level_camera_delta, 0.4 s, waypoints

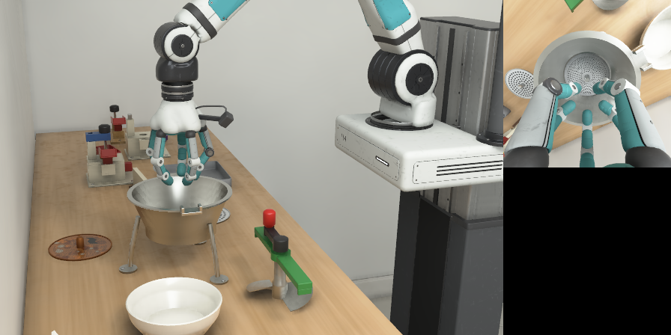R -137 398 1191, -1 100 0, -96 0 -29, 41, tips 0 -28 147, 27 -9 147, 17 23 147, -16 23 147, -27 -9 147. Camera 588, 0 31 95, 100 -1 0

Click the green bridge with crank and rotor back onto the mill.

R500500500500500500617t500441500i579474488m536549500r464549500l421474488
